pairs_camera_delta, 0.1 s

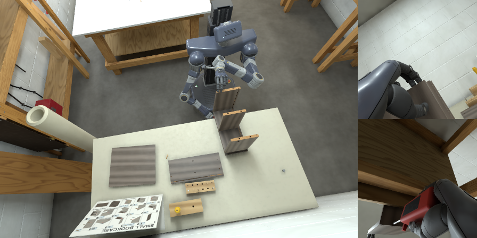R 303 -1 1504, -12 -36 -92, 48 80 -37, 35, tips 11 23 124, 18 72 125, 4 74 125, -12 64 121, -27 68 109. L 249 -177 1156, 1 100 3, 7 -3 100, 41, tips 15 -20 124, 23 -75 126, 5 -75 126, -10 -40 66, -21 -39 60. Base. Camera 2031, -8 -40 -91

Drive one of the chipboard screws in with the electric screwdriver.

R: position x=+0 y=-2 z=-7 rotation rx=+0.3 ry=-0.3 rz=-0.7 grip=-15 thumb thumb_x=+11 thumb_y=+51 thumb_z=-27 index index_x=+2 index_y=-31 index_z=-11 middle middle_x=+0 middle_y=-18 middle_z=-6 ring ring_x=+1 ring_y=-3 ring_z=-1 little little_x=+0 little_y=+0 little_z=+0 | L: position x=+2 y=+12 z=+15 rotation rx=+2.7 ry=+0.2 rz=-0.8 grip=-15 thumb thumb_x=+0 thumb_y=+0 thumb_z=+0 index index_x=-2 index_y=+21 index_z=-5 middle middle_x=+0 middle_y=+26 middle_z=-10 ring ring_x=+0 ring_y=+0 ring_z=+0 little little_x=+0 little_y=+0 little_z=+0 | base forward=+0 left=+0 turn_left=+0.0
